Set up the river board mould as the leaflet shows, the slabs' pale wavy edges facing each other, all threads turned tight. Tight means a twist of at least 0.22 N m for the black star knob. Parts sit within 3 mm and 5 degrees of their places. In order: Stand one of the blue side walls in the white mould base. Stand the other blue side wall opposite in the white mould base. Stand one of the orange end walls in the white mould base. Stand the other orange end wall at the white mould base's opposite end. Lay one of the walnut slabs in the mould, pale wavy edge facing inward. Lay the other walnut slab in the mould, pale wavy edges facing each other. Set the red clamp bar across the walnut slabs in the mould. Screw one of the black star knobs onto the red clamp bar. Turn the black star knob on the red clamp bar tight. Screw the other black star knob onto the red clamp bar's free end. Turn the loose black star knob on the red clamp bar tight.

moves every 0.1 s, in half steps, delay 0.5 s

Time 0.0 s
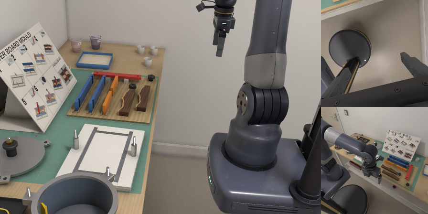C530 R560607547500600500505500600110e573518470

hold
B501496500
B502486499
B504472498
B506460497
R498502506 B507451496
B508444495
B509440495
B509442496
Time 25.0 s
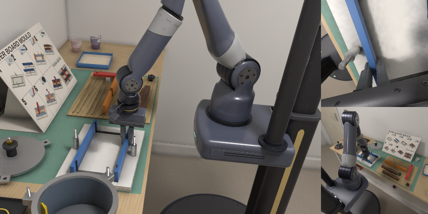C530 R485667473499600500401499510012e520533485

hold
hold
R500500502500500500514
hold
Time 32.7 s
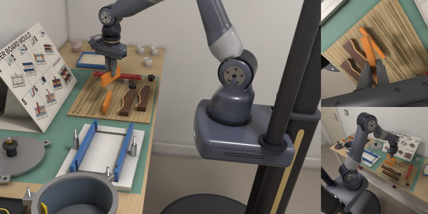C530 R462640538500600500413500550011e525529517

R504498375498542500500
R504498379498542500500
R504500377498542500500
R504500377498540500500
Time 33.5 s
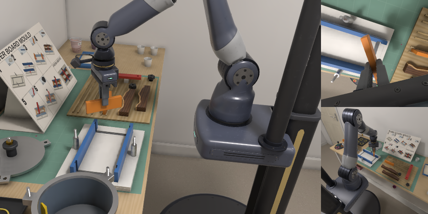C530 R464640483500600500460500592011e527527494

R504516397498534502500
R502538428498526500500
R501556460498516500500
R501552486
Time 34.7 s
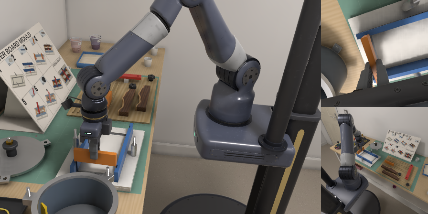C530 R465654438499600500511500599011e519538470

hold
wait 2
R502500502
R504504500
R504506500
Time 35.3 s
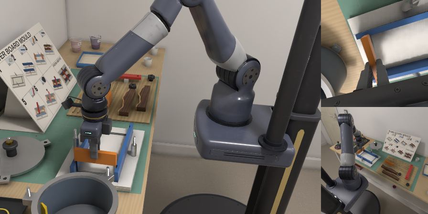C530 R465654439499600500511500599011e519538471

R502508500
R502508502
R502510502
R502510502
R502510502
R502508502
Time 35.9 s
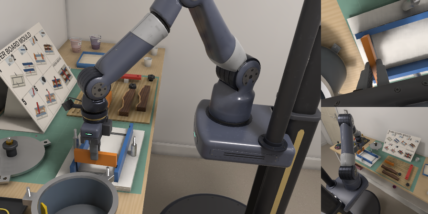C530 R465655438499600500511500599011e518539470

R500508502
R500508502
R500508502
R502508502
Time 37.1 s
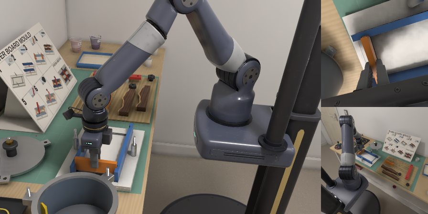C530 R465662438499600500511500599011e515542468

R502508502
R502504502
R502498502
hold
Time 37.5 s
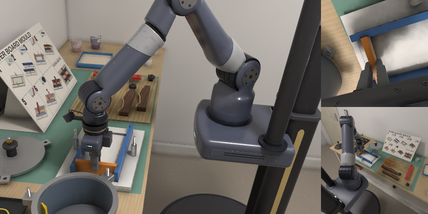C530 R465664438499600500511500599011e514544468

hold
hold
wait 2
R500498502500500500514
hold
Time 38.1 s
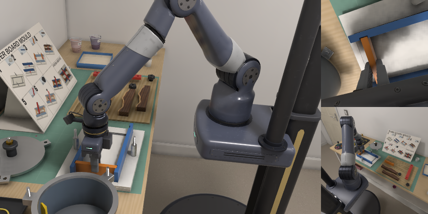C530 R465666438499600500511500599011e514544467

hold
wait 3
R502484502
R502466502
R502440504
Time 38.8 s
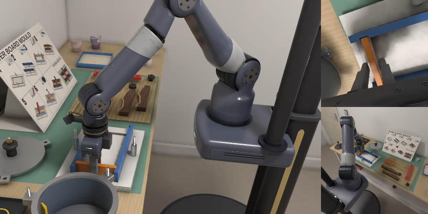C530 R465665438500600500511500599025e514544467

R500422506500502500500
R500422522500510500500
R498438546500520498511
R497466581500534498500
R493488607500546500500
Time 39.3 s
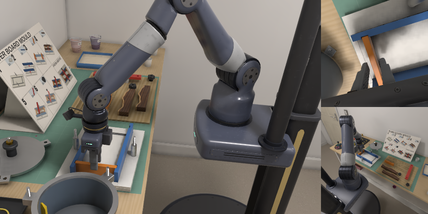C530 R465658439500600500511500599025e517540469

R494500619500552500500
R494502623500554500500
R494502625500554500500
R494504625500554500500
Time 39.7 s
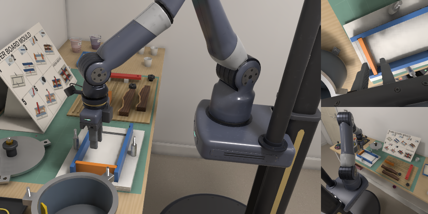C530 R465646448500600500526500597035e522533477

R494504623500554500500
R494502623502554500500
R494502623502554500500
R494504625502554502500
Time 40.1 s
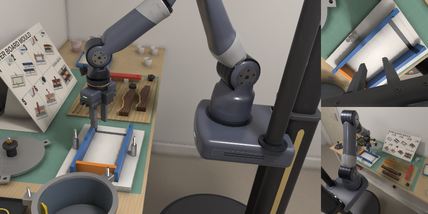C530 R463646475500600499562500578036e522530490

R492506625502554502500
R494510619500552500500
R495518609500546500500
R496520595502540500500
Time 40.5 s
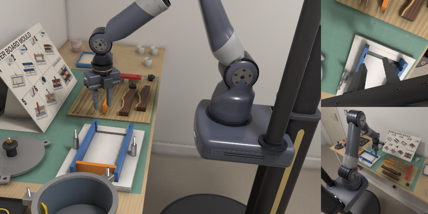C530 R461647502500600499589500546036e521530502

R497518564502528500500
R499514538502518500500
R499506518
hold
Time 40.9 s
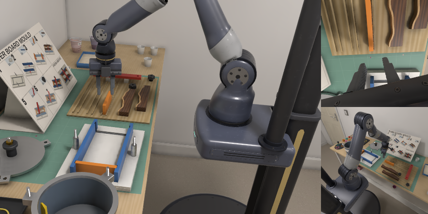C530 R460649529500600499600500508036e519533515

hold
hold
hold
hold
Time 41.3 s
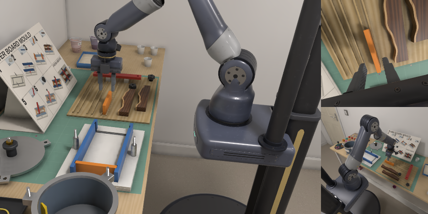C530 R459653539500600500600500493036e517536520

R502500496
hold
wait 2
R502512504
R503530508
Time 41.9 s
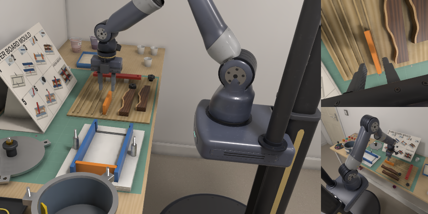C530 R459653538500600500600500493036e516536520

R503546512500502500500
R501554510
R500548506
R502536502
R502518502
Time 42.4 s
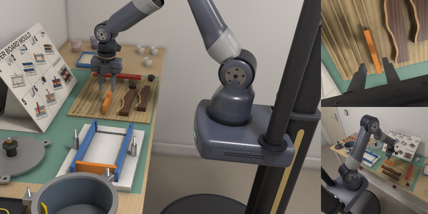C530 R459655539500600500600500493036e515537521

hold
R502498500
R502498500500500500464
hold
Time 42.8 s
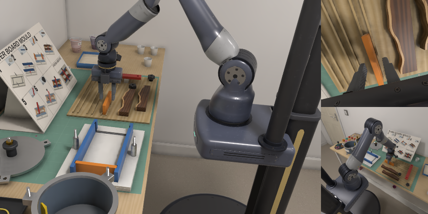C530 R459666540500600500600500492036e509543523

hold
hold
hold
hold
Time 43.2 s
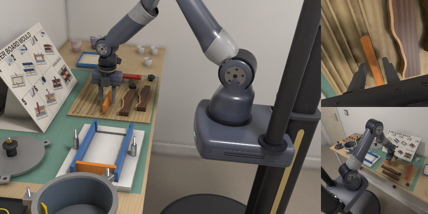C530 R459667540500600500600500492031e509543523

hold
hold
R502486500
R502468500
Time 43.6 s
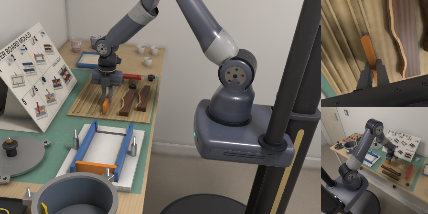C530 R459667540500600500600500492011e509543523

R502438500
R502414498
R502404494500496500500
R503410488498488500500
R508436471498472500500
R512464453500458500500
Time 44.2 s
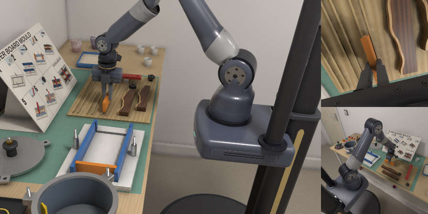C530 R459660540500600500600500492011e513539522

R517484436500444500500
R518494428500436500500
R518498426500434500500
R520498424500432500500
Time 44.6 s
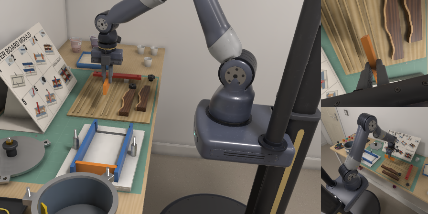C530 R460642537500600499600500503011e523531517

R520500424500432500500
R518498424500434500500
R518498426498434498500
R520500426498434498500
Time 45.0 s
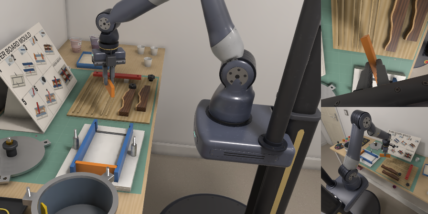C530 R463640522500600500588500548011e527527510

R519506432500438500500
R515516441500446500500
R511538459498462500500
R508558477498478500500
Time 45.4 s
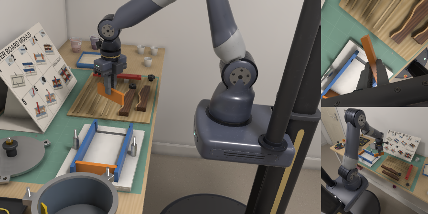C530 R468640505500600500552500585011e530525503

R503552492500490500500
R502534498500498500500
R502518500
hold
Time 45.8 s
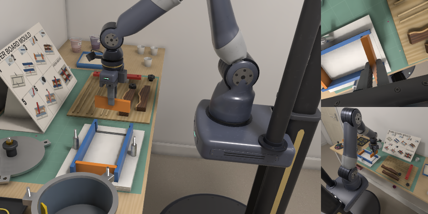C530 R471644492501600500515500599011e529526498

hold
hold
hold
hold
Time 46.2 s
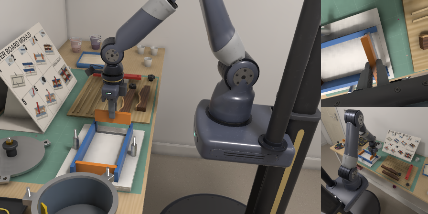C530 R471653491501600500511500599011e523529496

R500498504
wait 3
R502500500
R500504500500500502500
R500508500
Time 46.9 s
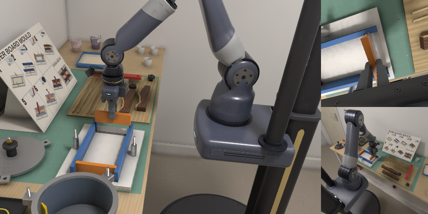C530 R471653491501600500511500599011e523529497

R500510502
R500510502
R500510502
R502510500
R502510500
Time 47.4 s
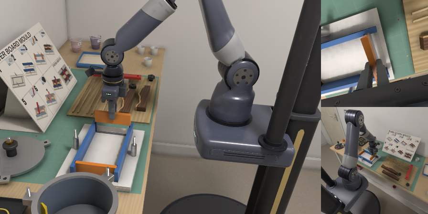C530 R471654491500600500511500599011e522529496

R502510500
R502510502
R502508502
R500508502
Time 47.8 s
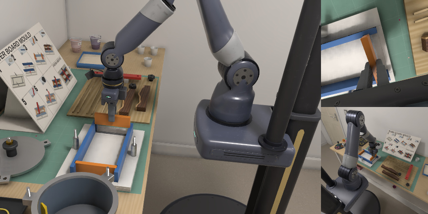C530 R470656491500600500511500599011e520531496

R500510500
R502510500
R502510500
R502510502
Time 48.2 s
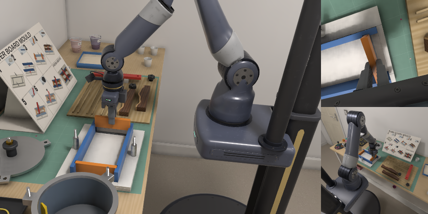C530 R471659491500600500511500599011e519532496

R500510502
R502508502
R502508500
R502510500
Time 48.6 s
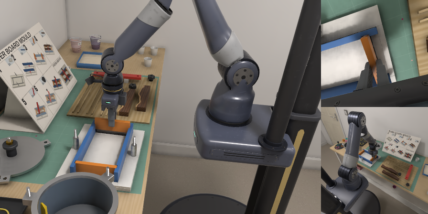C530 R471661491500600500511500599011e517533496

R502510500
R502508502
R502504502
R502498502
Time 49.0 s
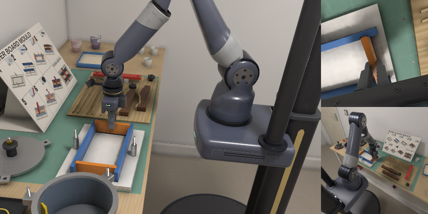C530 R471664491500600500511500599011e515534496

hold
hold
hold
hold
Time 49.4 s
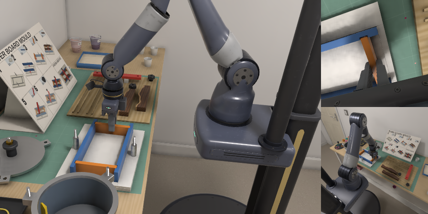C530 R471666491500600500511500599011e514535496

hold
R502500500500500500514
hold
hold
R500498502
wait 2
R502486500
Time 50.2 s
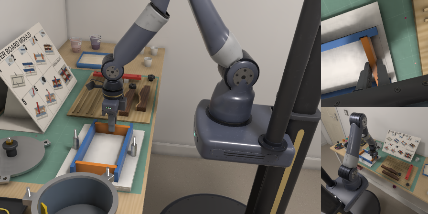C530 R471666491500600500511500599022e514535496

R502470500
R500444502
R500426504500502500500
R503424514500510500500
R506438528500520500540
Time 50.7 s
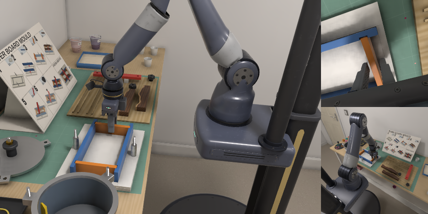C530 R471665491500600500511500599025e515535496

R508464551500536500540
R510486571500550500540
R511500583500558500533
R511502591500564500500
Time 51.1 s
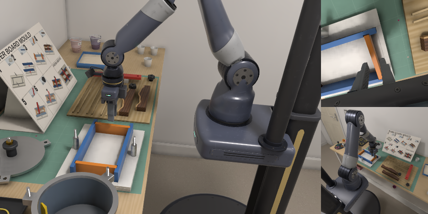C530 R471651492500600500514500599025e525528497

R514504593500566500500
R513504591500566500500
R513504591500566500500
R511506591502564500500
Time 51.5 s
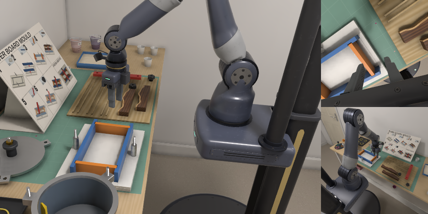C530 R472646506500600500547500588053e529525504

R511512591502566500500
R513522589500564500500
R513534579500556500500
R510542569502548500500
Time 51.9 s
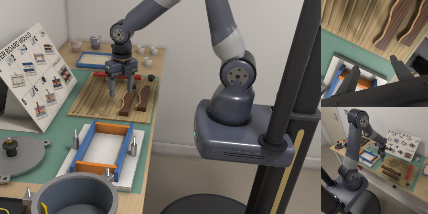C530 R475647526500600499584501554068e530526513

R506536546502532500500
R504526524500518500500
R503514510500508500500
hold
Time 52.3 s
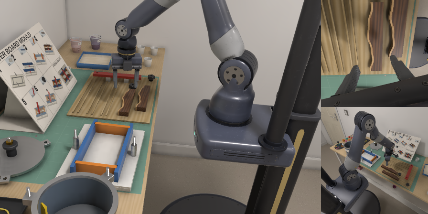C530 R478652546500600499600500508068e527529523

hold
hold
hold
R502498498
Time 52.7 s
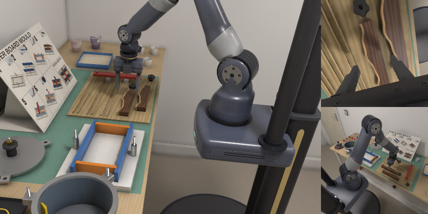C530 R478658553500600499600500491068e523533528

hold
R502500498
hold
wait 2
R500510500
